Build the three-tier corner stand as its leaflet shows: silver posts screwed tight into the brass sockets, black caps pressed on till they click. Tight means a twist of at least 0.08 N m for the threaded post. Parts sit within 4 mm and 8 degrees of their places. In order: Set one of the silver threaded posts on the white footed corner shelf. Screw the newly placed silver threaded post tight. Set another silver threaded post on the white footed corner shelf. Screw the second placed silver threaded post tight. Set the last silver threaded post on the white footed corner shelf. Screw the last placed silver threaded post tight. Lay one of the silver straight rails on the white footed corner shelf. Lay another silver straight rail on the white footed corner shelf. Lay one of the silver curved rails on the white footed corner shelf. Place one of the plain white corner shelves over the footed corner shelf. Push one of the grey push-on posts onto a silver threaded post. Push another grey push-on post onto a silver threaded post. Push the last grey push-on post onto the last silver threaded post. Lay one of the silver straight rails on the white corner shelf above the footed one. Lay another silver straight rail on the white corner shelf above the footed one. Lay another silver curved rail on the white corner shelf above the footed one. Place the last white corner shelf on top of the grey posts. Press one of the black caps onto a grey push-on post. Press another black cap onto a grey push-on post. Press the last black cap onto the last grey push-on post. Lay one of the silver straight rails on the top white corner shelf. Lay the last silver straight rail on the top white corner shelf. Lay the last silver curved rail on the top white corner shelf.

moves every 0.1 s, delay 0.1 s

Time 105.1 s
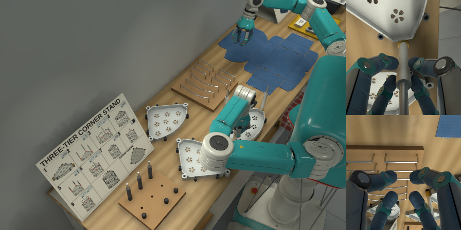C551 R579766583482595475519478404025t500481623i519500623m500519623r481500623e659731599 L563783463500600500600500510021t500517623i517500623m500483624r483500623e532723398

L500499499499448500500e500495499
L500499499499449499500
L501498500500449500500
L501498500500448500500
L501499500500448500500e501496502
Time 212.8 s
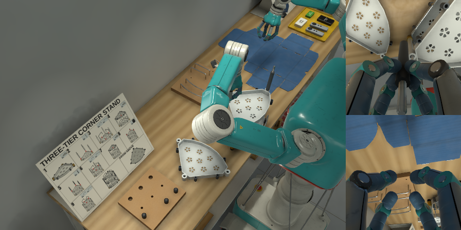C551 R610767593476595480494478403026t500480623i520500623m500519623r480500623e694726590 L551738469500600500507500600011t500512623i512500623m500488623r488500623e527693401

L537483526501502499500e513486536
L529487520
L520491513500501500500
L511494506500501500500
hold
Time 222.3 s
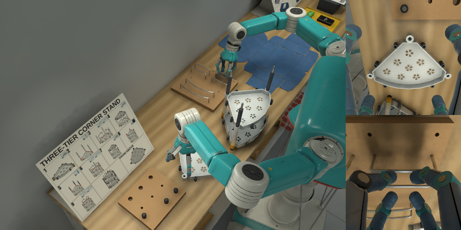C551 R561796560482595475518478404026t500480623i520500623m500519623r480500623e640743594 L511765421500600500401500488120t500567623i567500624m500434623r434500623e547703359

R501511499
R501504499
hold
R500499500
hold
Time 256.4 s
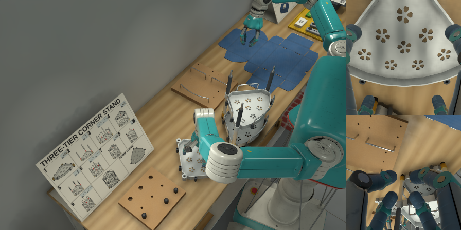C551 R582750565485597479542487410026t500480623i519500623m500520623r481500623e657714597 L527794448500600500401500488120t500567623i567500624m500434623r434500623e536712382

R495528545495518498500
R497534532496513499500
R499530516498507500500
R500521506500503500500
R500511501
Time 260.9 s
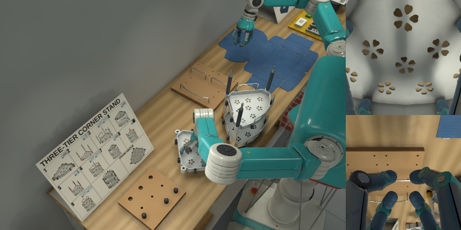C551 R579768583482595475517478404026t500480623i519500623m500520623r481500623e661722599 L526792448500600500401500488126t500578620i575500621m500426621r424500621e535713381

L500440500
L499439500
L499440500
L500439501
L503439503499502501500
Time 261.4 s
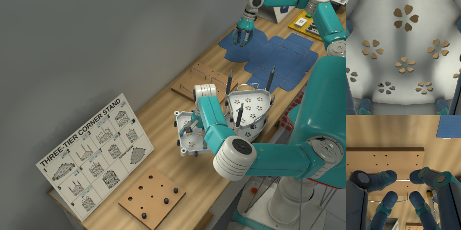C551 R579768583482595475517478404026t500480623i519500623m500520623r481500623e661722599 L526760448501600500401501487126t500578620i575500621m500425621r424500621e541699377

L510442508499509501500e510477508
L519447515500516500500e509478514
L530458523500525500500e506483520
L539470530500532500500e504487527
L545481534500537500500e503490532
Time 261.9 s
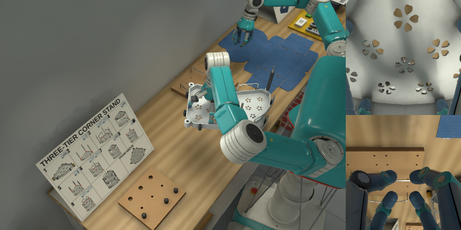C551 R579767583482595475517479404026t500480623i519500623m500520623r481500623e661722599 L534735454500600500401500511126t500578620i575500621m500425621r424500621e546688383

L547490535500538500500e502494535
L548493536500539499500e502496538
L548494536500539499500e504497541
L548494536501539500500e507498543
L547494535501538500500e510499543
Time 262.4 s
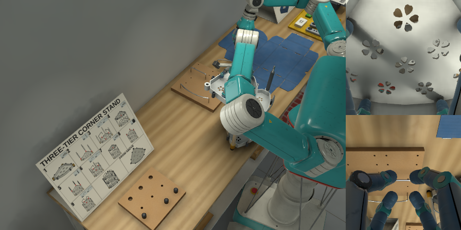C551 R579767583482595475517479404026t500480623i519500623m500520623r481500623e661722599 L562729476500600499440501580126t500578620i575500621m500425621r424500621e547685403

L544496531500535499500e512501541
L537500526500530499500e511503535
L523507516501518500500
L509512506501507500500
L502508500
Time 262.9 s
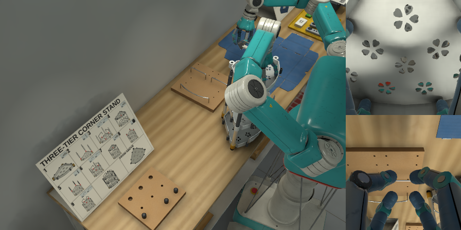C551 R579768583482595475517478404026t500480623i519500623m500520623r481500623e661722599 L580731490500600499487501599126t500578620i575500621m500425621r424500621e552686423

hold
hold
L501498499
hold
L502500500
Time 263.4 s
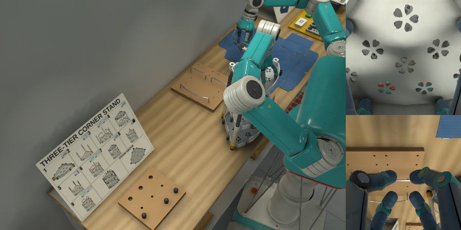C551 R579768583482595475517478404026t500480623i519500623m500520623r481500623e661722599 L580733490500600499487501599126t500578620i575500621m500425621r424500621e551687423

L503502500
L503503500
L502503500
L501503500
L501503499
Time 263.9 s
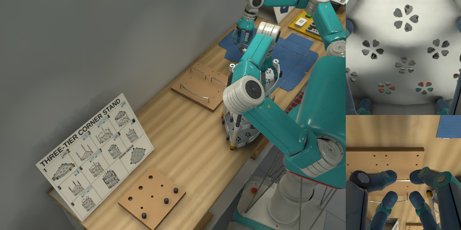C551 R579768583482595475517478404026t500480623i519500623m500520623r481500623e661722599 L580735490500600499487501599126t500578620i575500621m500425621r424500621e551687424

L501503499500500500500
L501502499
hold
L501499500
hold
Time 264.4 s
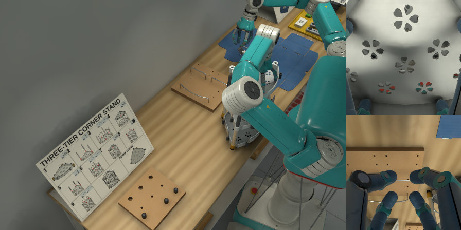C551 R579768583482595475517478404026t500480623i519500623m500520623r481500623e661722599 L580737490500600499487501599126t500578620i575500621m500425621r424500621e550688424

hold
L501504499
L501510499
L501513499
L501512499
L501506499
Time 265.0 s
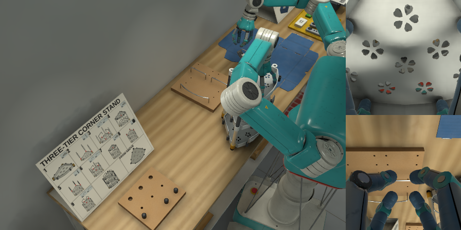C551 R579768583482595475517478404026t500480623i519500623m500520623r481500623e661722599 L580742490501600499487501599126t500578620i575500621m500425621r424500621e549690424

hold
hold
Lt500499500i490500502m500508501r509500502
L501498500t500482504i482500503m500516502r517500503
Lt500481504
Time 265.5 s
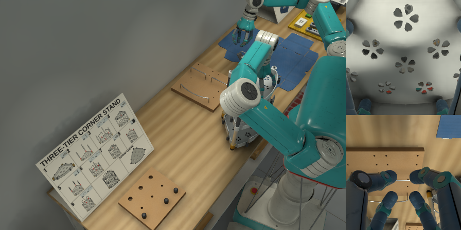C551 R579768583482595475517478404026t500480623i519500623m500520623r481500623e661722599 L580744490500600498487502599126t500579619i573500621m500428622r426500621e549691425

L501499500t500482503i485500501m500515501r515500501
Lt500491500i488500500m500512500r511500500
Li489500500m500512500r511500500
Lt500497500i488500500m500512500r511500500
Lt500496500i488500500m500512500r512500500
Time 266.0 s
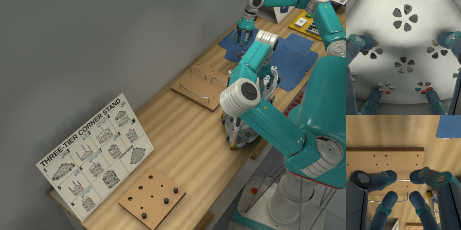C551 R579768583482595475517478404026t500480623i519500623m500520623r481500623e661722599 L580744490500600499487501599094t500557623i550500623m500449623r448500623e549691425

Lt500494500i488500500m500512500r511500500
Lt500491500i488500500m500512500r512500500
Lt500489500i488500500m500512500r512500500
Lt500489500i488500500m500512500r512500500
Lt500489500i488500500m500512500r513500500
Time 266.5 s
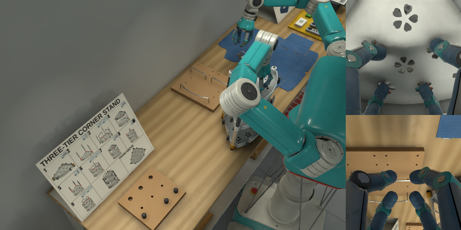C551 R579768583482595475517478404026t500480623i519500623m500520623r481500623e661722599 L580744490500600499487501599066t500546623i533500623m500466623r464500624e549691425

Lt500488500i495500500m500505500r511500500
Lt500488500i495500500m500505500r506500500
Lt500488500i497500500m500504500r504500500
Lt500493500i498500499m500502499r502500499
Lt500490497i482500493m500518493r518500493
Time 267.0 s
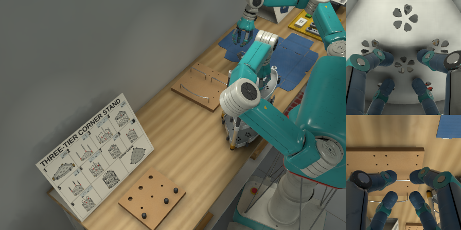C551 R579768583482595475517478404026t500480623i519500623m500520623r481500623e661722599 L580744490500600499487501599039t500528623i524500623m500476623r476500624e549691425

Lt500497500i499500500m500501500r501500500
Lt500493498i491500497m500509497r509500497
Lt500486495i485500492m500516492r515500492
Lt500500501i505500502m500495502r494500502
hold
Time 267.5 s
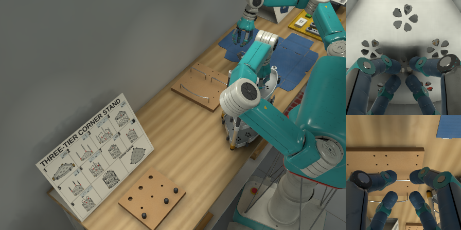C551 R579768583482595475517478404026t500480623i519500623m500520623r481500623e661722599 L580743490500600499487501599012t500515620i510500618m500490618r491500618e549691425

Li514500506
L501497499r493500502
L501492499
L500485500
L500480500
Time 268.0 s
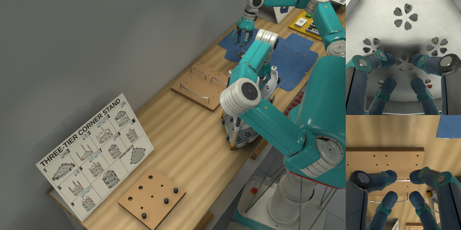C551 R579768583482595475517478404026t500480623i519500623m500520623r481500623e661722599 L580742490500600499487501599031t500523623i522500623m500478623r478500623e549691424

L500475499
L497468496
L491462491
L479468479
L467480468
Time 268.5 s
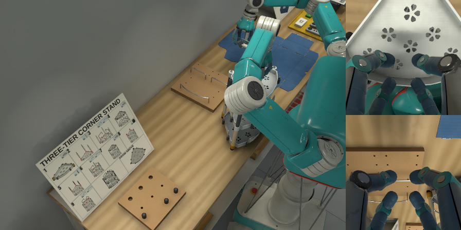C551 R579768583482595475517478404026t500480623i519500623m500520623r481500623e661722599 L577726487501600499488501599032t500523623i522500623m500478623r477500623e551685421

L460496461
L459510459500500501500e483511453
L460516459500500501500
L460516459
L459516459
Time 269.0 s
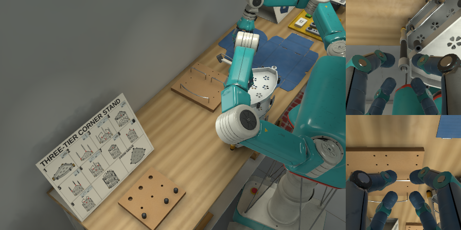C551 R579767583482595475517478404026t500480623i519500623m500520623r481500623e661722599 L556728465500600500487500599032t500523623i523500623m500478623r477500623e544689398

L459516460
L460516460
L460516459
L460516459
L459515460e506513467
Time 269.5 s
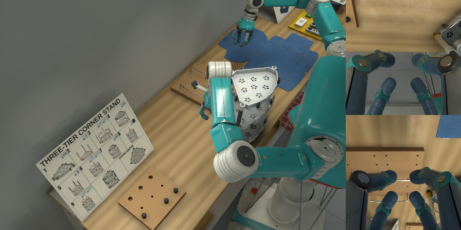C551 R579768583482595475517478404026t500480623i519500623m500520623r481500623e661722599 L533737443501600500487500599032t500523623i523500623m500478623r477500623e542700375

L459515460e508510471
L460517460
L462521461499500501500
L464527463
L470536469
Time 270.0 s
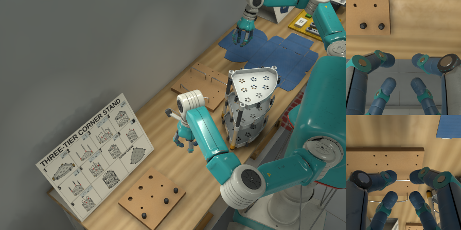C551 R579768583482595475517478404026t500480623i519500623m500520623r481500623e661722599 L511748421500600500487500599032t500523623i523500623m500478623r477500623e545707360

L477546475
L486553484500501500500
L494555492
L499553497e497517498
L501548499e497514500
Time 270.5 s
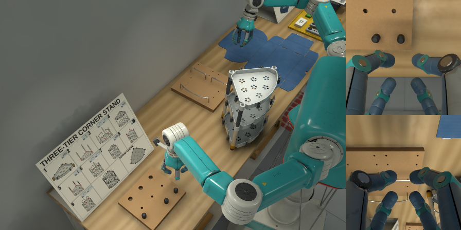C551 R579767583482595475517478404026t500480623i519500623m500520623r481500623e661722599 L501776412501600500488500599032t500523623i523500623m500478623r477500623e546717354

L502535500
L502522500
L501510499
hold
hold
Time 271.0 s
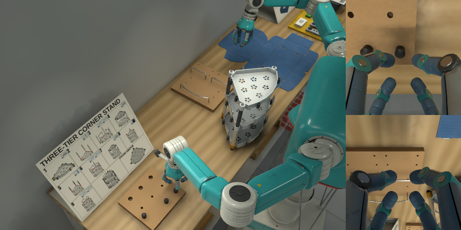C551 R579768583482595475517478404026t500480623i519500623m500520623r481500623e661722599 L501790412500600500488500599032t500523623i523500623m500478623r477500623e544723354

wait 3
L500498500
hold
hold
L501498500
hold
L501500500
L500506497
L500514494
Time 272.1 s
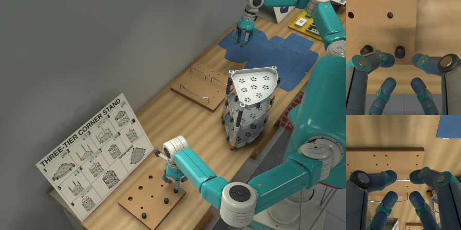C551 R579768583482595475517478404026t500480623i519500623m500520623r481500623e661722599 L501791412500600500488500599032t500523623i523500623m500478623r477500623e544723354

L501522495
L502527498
L501524500
L501518499
L501510499
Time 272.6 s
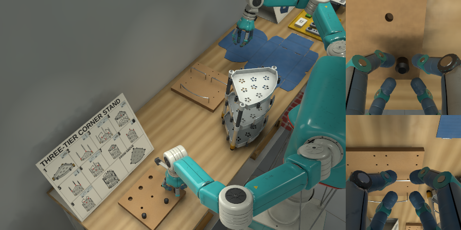C551 R579768583482595475517478404026t500480623i519500623m500520623r481500623e661722599 L501803410500600500487500599032t500523623i523500623m500478623r477500623e543728355

hold
hold
hold
Lt500495500i495500500m500505500r505500500
hold
Lt500495500i494500500m500505500r505500500
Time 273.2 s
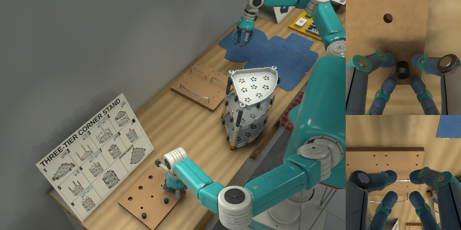C551 R579768583482595475517478404026t500480623i519500623m500520623r481500623e661722599 L501805410500600500487500599028t500521623i521500623m500479623r479500623e543729355

Lt500495500i494500500m500505500r505500500
Lt500495500i494500500m500505500r505500500
Lt500495500i494500500m500505500r505500500
Lt500495500i494500500m500506500r506500500
Lt500499499i497500499m500503499r502500499
Lt500493496i489500494m500511494r511500494
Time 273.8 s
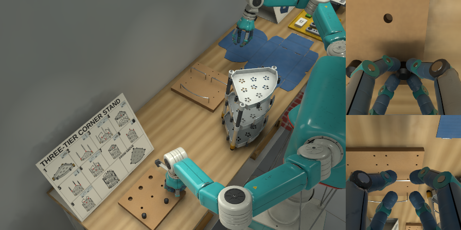C551 R579768583482595475517478404026t500480623i519500623m500520623r481500623e661722599 L501805410500600500487500599015t500514624i514500624m500485624r485500624e543729355

Lt500487492i481500487m500519488r519500488
Lt500484490i477500484m500523485r523500485
Lt500485491m500522486r522500486
Li478500486
hold
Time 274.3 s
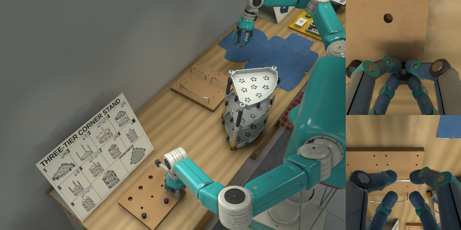C551 R579768583482595475517478404026t500480623i519500623m500520623r481500623e661722599 L501805410500600500487500599012t500512622i512500623m500487623r487500623e543729355

hold
L501490500
L500480500
L500466500
L500455500
L500446500
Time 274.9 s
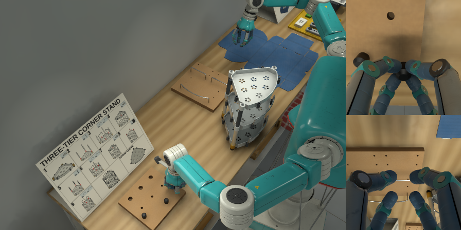C551 R579768583482595475517478404026t500480623i519500623m500520623r481500623e661722599 L501797410500600500487500599012t500512622i512500623m500487623r487500623e544726354

L500441500e506475498
L502440502
L506441507500499500500
L514446514500498500500
L522450522500498500500
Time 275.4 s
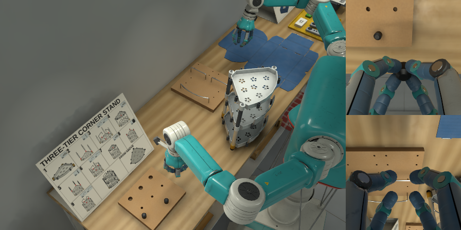C551 R579768583482595475517478404026t500480623i519500623m500520623r481500623e661722599 L503766412500600500487500599012t500512622i512500623m500487623r487500623e547714353

L530460530500498500500
L535468535500497500500
L539476537500497500500
L541481539500497500500e494485524
L541482540500496499500
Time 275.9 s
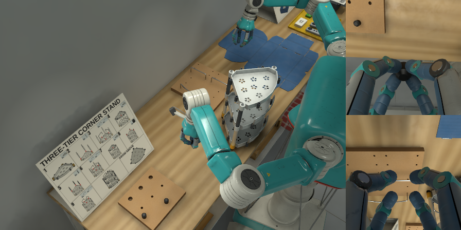C551 R579768583482595475517478404026t500480623i519500623m500520623r481500623e661722599 L519746428499600500483500599012t500512622i512500623m500487623r487500623e545707361

L541482540501496499500
L541482540501496500500
L541482539500497500500
L542482540500497499500
L541483540501496499500e503481541
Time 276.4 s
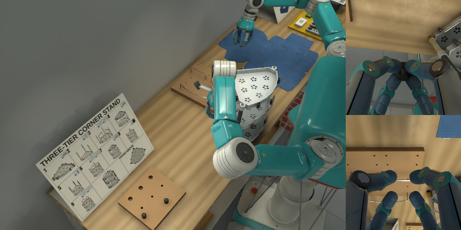C551 R579767583482595475517479404026t500480623i519500623m500520623r481500623e661722599 L541737450499600499477500597012t500512622i512500623m500487623r487500623e541698379

L541482540501496500500
L541482539500497500500
L541482539500497500500
L541482539501497500500
L541482540501497500500
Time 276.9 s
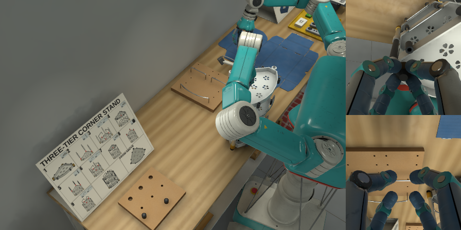C551 R579768583482595475517479404026t500480623i519500623m500520623r481500623e661722599 L563728473500600499470501595012t500512622i512500623m500487623r487500623e545688404

L541482539501497500500
L538483537501497500500
L534487532500497500500e527488534
L523497521500498500500
L512506510
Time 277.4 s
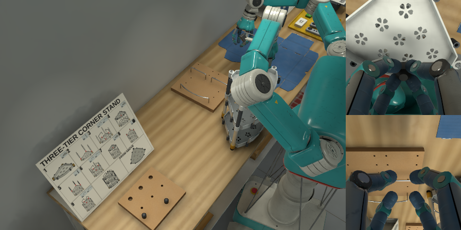C551 R579767583482595475517479404026t500480623i519500623m500520623r481500623e661722599 L584720493500600499465500594012t500512622i512500623m500487623r487500623e558681427

L504506503
L501502500
Li479501487
hold
B500500499
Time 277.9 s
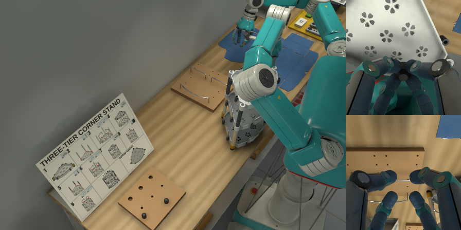C551 R579768583482595475517478404026t500480623i519500623m500520623r481500623e661722599 L587722496500600500464500593012t500512622i512500623m500487623r487500623e559681430

B500500490
L501499500 B500500473
R503498500 B500500454
L503498500 B500498444
L501499501 B500496442
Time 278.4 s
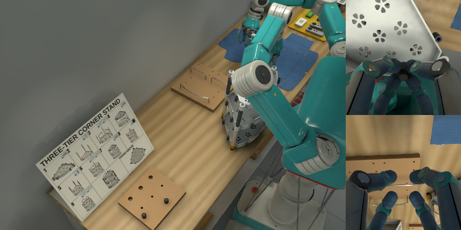C551 R588767587480595477510479403026t500480623i519500623m500520623r481500623e671722597 L590722500500600500471500596012t500512622i512500623m500487623r487500623e557681436

B500495447
B500493459
B500491477
hold
R499499499
